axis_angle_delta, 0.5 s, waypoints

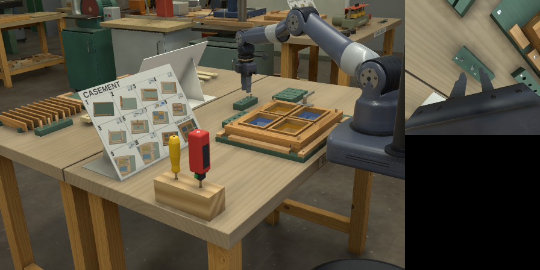R 689 -215 79, 0 0 -100, -87 50 0, 31. Base. Camera -336 1410 642, 57 -73 -38, -80 -60 -4

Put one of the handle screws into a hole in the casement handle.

position: 0.0 0.0 -2.9; rotation: 0.87 0.10 -0.47 0.5
base: 0.0 0.0 0.0
